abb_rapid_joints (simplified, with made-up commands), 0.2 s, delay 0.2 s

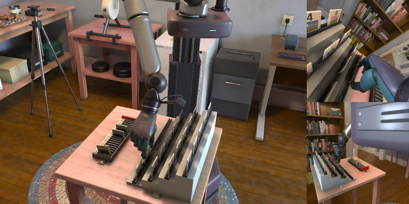R joints 46 84 38 83 43 -28 -79, 621 -178 59, 0 0 -100, 94 -33 0, 30, tips 15 16 125, 15 77 126, 6 43 74, -10 40 66, -21 39 60. Torso joints 877. Base. Camera 1408 -150 720, -86 -1 -51, -2 100 2
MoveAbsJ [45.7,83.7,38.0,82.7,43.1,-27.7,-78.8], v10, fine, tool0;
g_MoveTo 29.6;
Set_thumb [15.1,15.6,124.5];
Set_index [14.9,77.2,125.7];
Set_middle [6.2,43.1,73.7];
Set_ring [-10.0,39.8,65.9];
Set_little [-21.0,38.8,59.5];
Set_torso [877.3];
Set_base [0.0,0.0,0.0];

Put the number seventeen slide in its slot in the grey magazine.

MoveAbsJ [46.3,80.4,38.8,85.3,48.0,-31.6,-77.2], v100, fine, tool0;
g_MoveTo 13.8;
Set_thumb [15.1,22.9,123.5];
Set_index [15.8,68.9,124.6];
Set_middle [6.2,43.1,68.9];
Set_ring [-9.9,40.3,61.2];
Set_little [-21.0,38.8,56.5];
